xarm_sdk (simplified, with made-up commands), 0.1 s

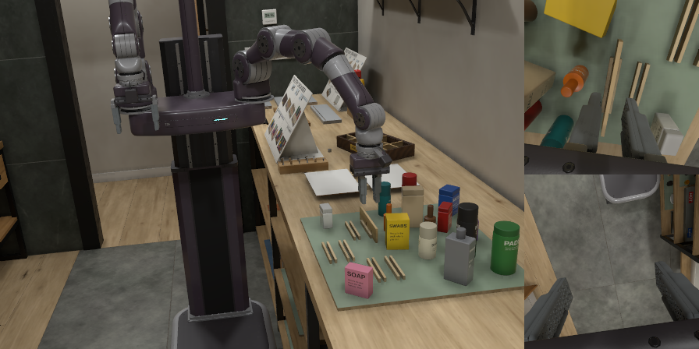R 307 -166 316, 0 0 -100, 0 100 0, 94. L 510 443 113, 0 0 -100, -1 -100 0, 26. Base. Camera 1865 36 705, -94 8 -34, 11 99 -7
right.set_servo_cartesian([307.3, -165.6, 316.0, -179.9, -0.1, -180.0])
right.set_gripper_position(850)
left.set_servo_cartesian([510.4, 442.8, 112.8, -179.9, -0.2, -0.8])
left.set_gripper_position(232)
base.move(0.0, 0.0, 0.0)

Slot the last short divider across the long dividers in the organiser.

right.set_servo_cartesian([307.4, -165.7, 315.9, -180.0, -0.1, -180.0])
left.set_servo_cartesian([510.9, 442.8, 109.8, -179.9, -0.2, -0.8])
base.move(0.1, 0.0, 0.0)
